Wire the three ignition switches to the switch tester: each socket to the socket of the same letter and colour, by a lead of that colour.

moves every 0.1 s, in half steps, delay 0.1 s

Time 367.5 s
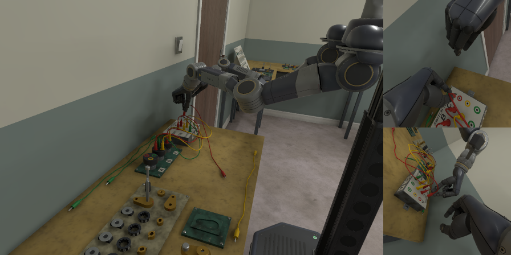C524 R503594571441581500455467417008t515530625i515563625m507543574r490540566l479539560e609580564 L494604541505600504560500420000t514465626i517448626m506456564r490459558l478459552e550558453

hold
R501498498
hold
hold
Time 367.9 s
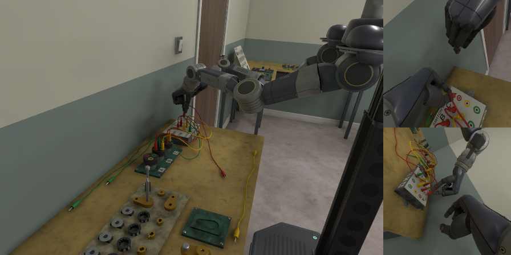C524 R502595572440580500455467417008t515530625i515563626m507543574r490540566l479539560e609580564 L494604541505600504560500420000t514465626i517448626m506456564r490459558l478459552e550558453

L503498495
R503496495
hold
hold
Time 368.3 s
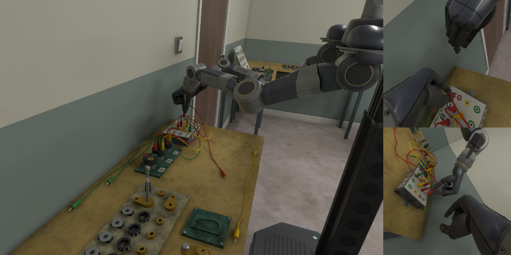C524 R502594571440580500455467417008t515530625i515563625m507543574r490540566l479539560e609580564 L494604541505600504560500420000t514465626i517448626m506456564r490459558l478459552e550558452

hold
L502504499499500496500
L502512501498500492500
L502514501498500492500
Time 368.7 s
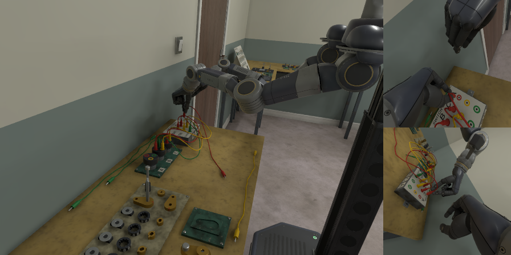C524 R503594571441580500455467417008t515530625i515563625m507543574r490540566l479539560e609581564 L494605541506600503560499420000t514465626i517448626m506456564r490459558l478459552e550558453

L502514501498500492500
L502512499
R501498498 L502510499
L503508497
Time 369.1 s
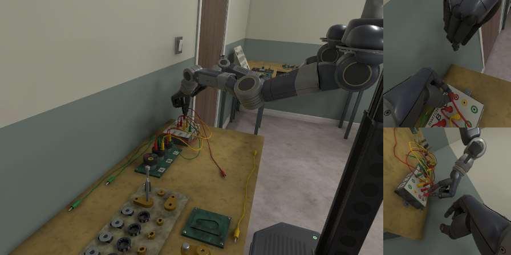C524 R503595571441580500455467417008t515530625i515563626m507543574r490540566l479539560e609581564 L494608542512599502560494420000t514465626i517448626m506456564r490459558l478459552e551556457

L503508497
L503510495
L503510495
L503506495
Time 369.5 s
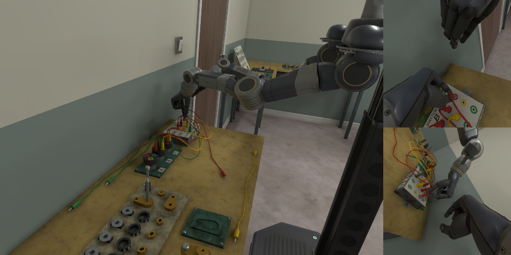C524 R502594571441580500455467417008t515530625i515563626m507543574r490540566l479539560e609580564 L494611542512599502560494420000t514465626i517448626m506456564r490459558l478459552e551557458

hold
hold
hold
L502512493
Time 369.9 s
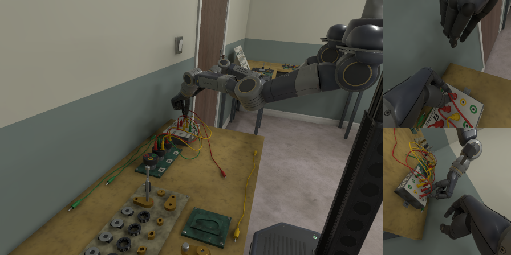C524 R502594571441580500455467417008t515530625i515563626m507543574r490540566l479539560e609580564 L494611541511599502560495420000t514465626i517448626m506456564r490459558l478459552e551557458

L503520491
L503524491
L503528489
L505532488
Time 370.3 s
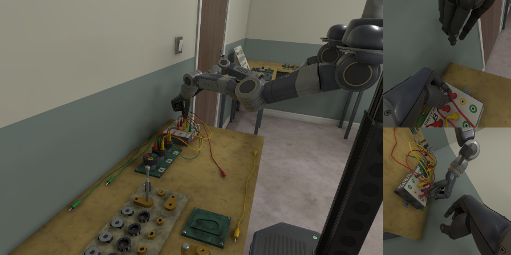C524 R503594571440580500455467417008t515530625i515563626m507543574r490540566l479539560e609580564 L494613541511599503560496420000t514465626i517448626m506456564r490459558l478459552e552558458

L507532488
L506532486
L506530486495500497500
L505522490e499496504
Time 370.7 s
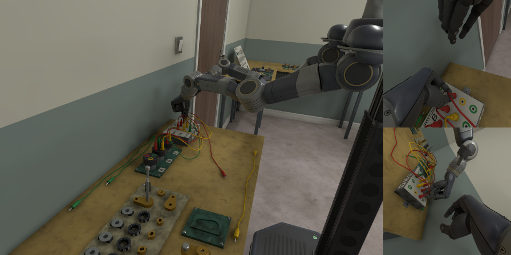C524 R503594571440580500455467417008t515530625i515563626m507543574r490540566l479539560e608580564 L494614541510599504560497420000t514464626i516448626m506456564r490459558l478459552e552558458

L505512494
L503504497
L504496499
L504496499
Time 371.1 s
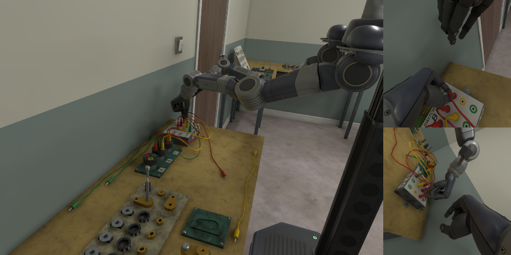C524 R502595571441580500455467417008t515530625i515563625m507543574r490540566l479539560e608580564 L493613541511599502559495420000t513465626i516448626m506456564r490459558l478459552e551557458

L504496499
hold
hold
hold
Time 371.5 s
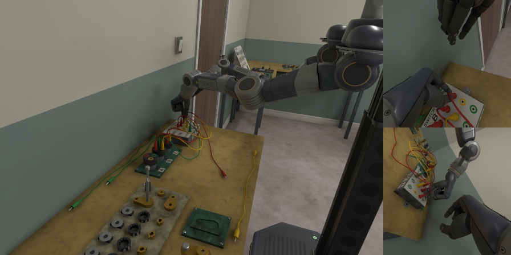C524 R502594571441580500455467417008t515530625i515563626m507543574r490540566l479539560e609581564 L493613541512599501560494420000t513464626i516448626m506456564r490459558l478459552e551556459

hold
hold
L506496498
hold
hold
